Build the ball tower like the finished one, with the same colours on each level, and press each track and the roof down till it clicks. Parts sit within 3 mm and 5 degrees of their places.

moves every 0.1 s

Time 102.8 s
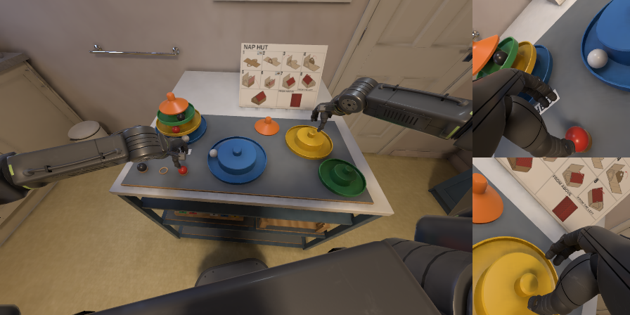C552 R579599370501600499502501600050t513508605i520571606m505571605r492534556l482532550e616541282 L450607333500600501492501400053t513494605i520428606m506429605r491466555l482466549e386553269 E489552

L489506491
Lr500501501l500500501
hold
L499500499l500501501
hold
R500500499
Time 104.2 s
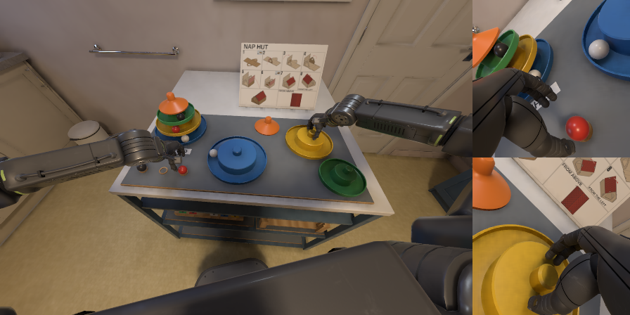C552 R579610370500600500502500600050t513508605i520571606m505571605r492534556l482532550e615544284 L448608331500600500493500400053t513494605i520428606m506429605r491467556l482467550e384554266 E489552

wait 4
R500499499
hold
hold
R500500499t500505500i500495500m500494500
R500501499t500511500i500489500m500489500
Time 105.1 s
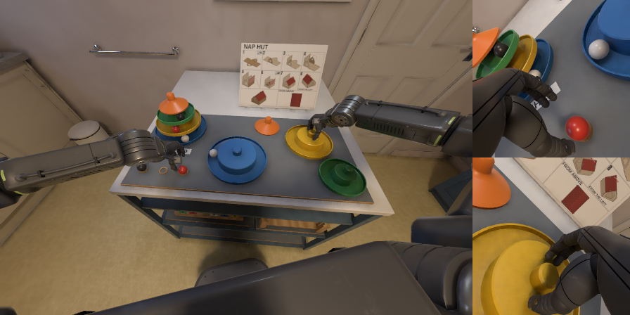C552 R580611370500600500502500600046t513510605i520568606m505568605r492534556l482532550e615544284 L448608331500600500493500400053t513494605i520428606m506429605r491467556l482467550e384554266 E489552

Rt500512500i500488500m500488500
Rt500511500i500488500m500488500
Rt500510500i500494500m500495500
R499498499t500498500i500494500m500495500
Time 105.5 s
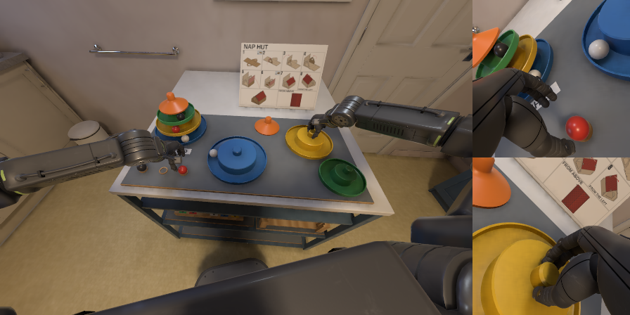C552 R580611370500600500502500600025t513520605i520558606m505557606r492534556l482532550e615544284 L448608331500600500493500400053t513494605i520428606m506429605r491467556l482467550e384554266 E489552

R499493499t500503499i499496499m500498499
R497486498500499499500t501510497i499493498m500494498r500500498l500501499
R490476496500498499500t502520495i499492498m500493497l500500498
R480470492500496500500t502520494i499492497r500500497
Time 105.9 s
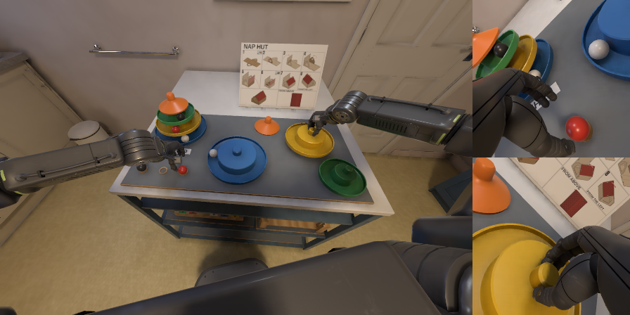C552 R578606370500600500501500600024t513520604i520556606m505556605r492534554l482533549e615544283 L448608331500600500493500400053t513494605i520428606m506429605r491467556l482467550e383554266 E489552

R466468488500494500500t502520494i498490497m500491497l501500498
R454470485500492500500i498489497r500500498l501500498
R445473483500491500500i498488497r500500498
R441478482500489500500r500500498l500500498
